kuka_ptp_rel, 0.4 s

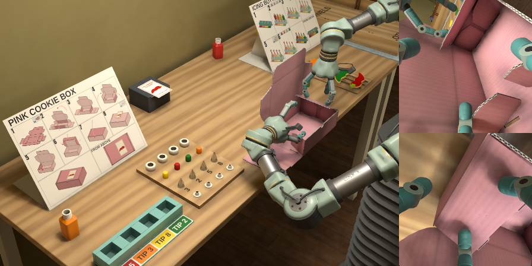R joints 111 14 -117 87 -88 80 124, 520 -37 109, -1 5 -100, -12 99 5, 79, tips 0 -48 147, 42 23 146, -41 23 146. L joints 32 50 -32 96 -71 68 150, 497 164 104, 18 -96 -19, -87 -7 -50, 105, tips 0 61 147, 52 -30 147, -52 -30 147. Torso joints 308. Base. Camera -359 1406 1123, 59 -56 -59, -68 -73 1

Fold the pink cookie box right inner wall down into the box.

R: PTP_REL {A1 -2.74, A2 -5.91, A3 -3.36, A4 -3.49, A5 -2.84, A6 0.53, A7 2.46}
R: GRIP(40.0)
R: SET_thumb({thumb_x 0.0, thumb_y 19.2, thumb_z -3.0})
R: SET_index({index_x -24.2, index_y -14.0, index_z -5.2})
R: SET_middle({middle_x 23.0, middle_y -13.3, middle_z -5.2})
L: GRIP(125.7)
L: SET_thumb({thumb_x 0.0, thumb_y 0.1, thumb_z -0.9})
